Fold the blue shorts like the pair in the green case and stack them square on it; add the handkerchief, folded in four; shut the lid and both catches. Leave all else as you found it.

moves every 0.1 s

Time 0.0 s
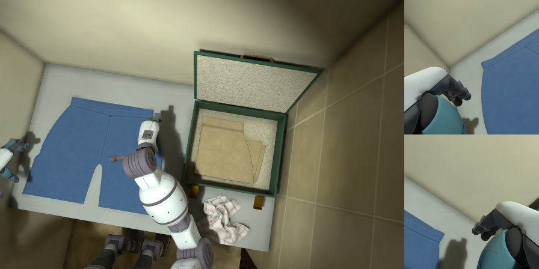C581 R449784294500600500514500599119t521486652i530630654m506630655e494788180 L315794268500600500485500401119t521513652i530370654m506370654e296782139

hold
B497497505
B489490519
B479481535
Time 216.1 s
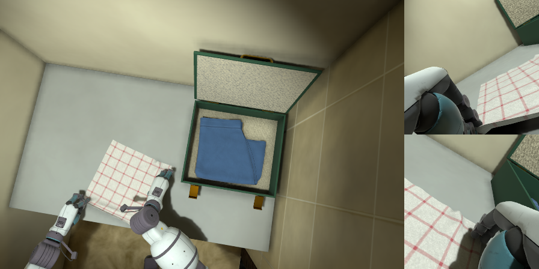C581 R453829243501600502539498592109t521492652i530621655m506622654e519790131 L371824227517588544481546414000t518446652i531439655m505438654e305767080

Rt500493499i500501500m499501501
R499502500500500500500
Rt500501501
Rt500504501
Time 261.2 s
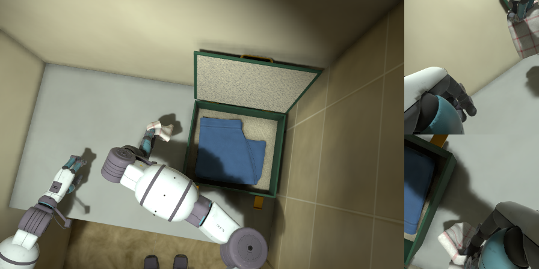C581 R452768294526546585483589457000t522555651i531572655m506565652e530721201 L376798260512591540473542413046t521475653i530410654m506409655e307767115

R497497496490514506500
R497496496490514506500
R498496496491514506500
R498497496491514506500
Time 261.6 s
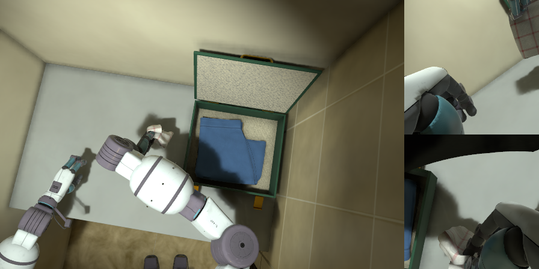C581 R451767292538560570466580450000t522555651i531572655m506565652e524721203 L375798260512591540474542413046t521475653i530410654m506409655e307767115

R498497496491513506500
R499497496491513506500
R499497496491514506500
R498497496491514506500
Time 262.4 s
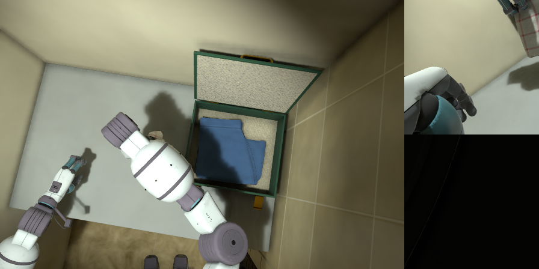C581 R450766287546582534433557453000t522555651i531572655m506565652e516722205 L375798260512591540474542413046t521475653i530410654m506409655e307767115

R501498496497515508500
R502498495499515509500
R502497495500514509500
R502498495499514509500
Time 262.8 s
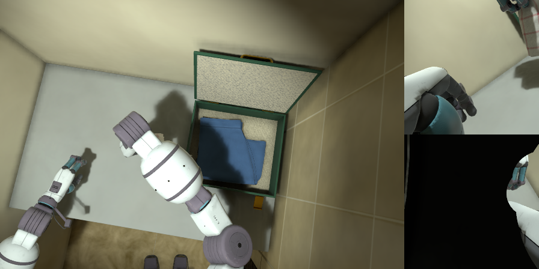C581 R450765284540589521416545470000t522555651i531572655m506565652e519726203 L376798260513591540473542413046t521475653i530410654m506409655e307767115

R502498495499515509500
R503499495499515509500
R503498494499515509500
R503497494499515510500e516511489
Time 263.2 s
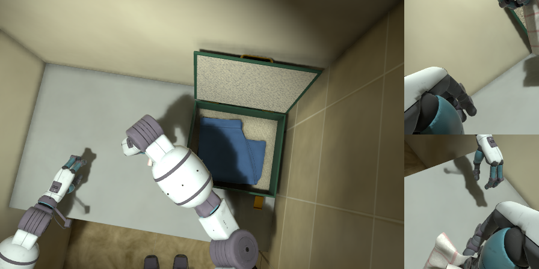C581 R451764281531594511406532489000t523555651i531572655m506565652e524731199 L375798260513591540473542413046t521475653i530410654m506409655e307767115

R504498494499515509500
R504499494499514509500
R504499493499514509500
R505499493499515509500
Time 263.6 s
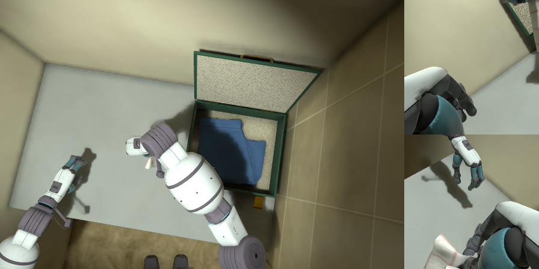C581 R452763278520598504402519510000t523555651i531572655m506565652e531736193 L376798260513591540473542413046t521475653i530410654m506409655e307767115

R504498493499515510500
R505499493499515510500
R504499493499514509500
R504499494499511507500
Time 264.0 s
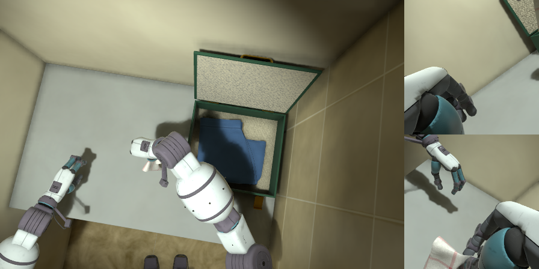C581 R453763275507600500405506530000t523555651i531572655m506564652e537743186 L376798260513591540473542413046t521475653i530410654m506409655e307767115

R503499496499508505500
R501500498
R500500499500502501500
hold
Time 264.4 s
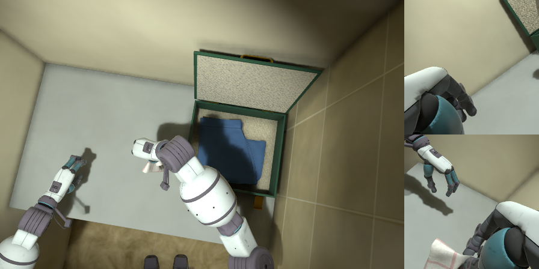C581 R454763274503600499407503536000t523555651i531572655m506564652e539745183 L375798260513591540474542413046t521475653i530410654m506409655e307767115

R500501500500500500500
hold
hold
hold
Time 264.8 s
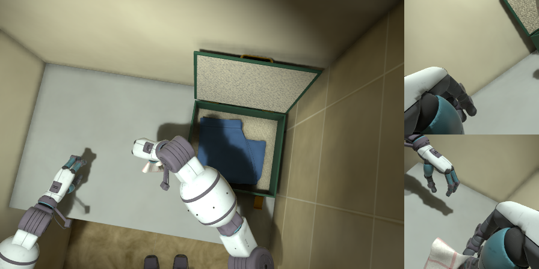C581 R454763274503600499407503536000t523555651i531572655m506564652e540745183 L376798260512591540473542413046t521475653i530410654m506409655e307767115

hold
hold
hold
hold
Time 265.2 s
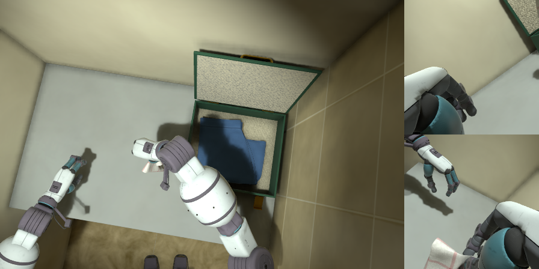C581 R454763274503600499407503536000t523555651i531572655m506564652e539745183 L376798260513591540473542413046t521475653i530410654m506409655e307767115

hold
hold
hold
hold
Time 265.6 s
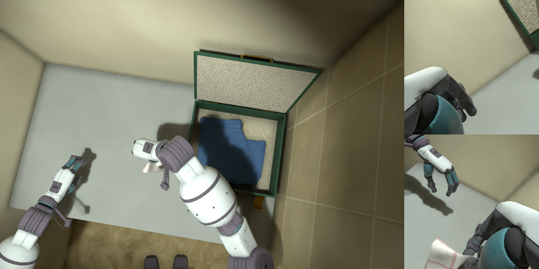C581 R454763274503600499407503536000t523555651i531572655m506564652e539745183 L376798260513591540473542413046t521475653i530410654m506409655e307767115

hold
hold
hold
hold
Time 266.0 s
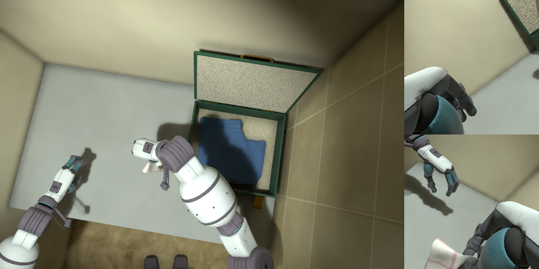C581 R454763274503600499407503536000t523555651i531572655m506564652e539745183 L376798260513591540473542413046t521475653i530410654m506409655e307767115

hold
hold
R500499501500504500500
R501499503501508501500
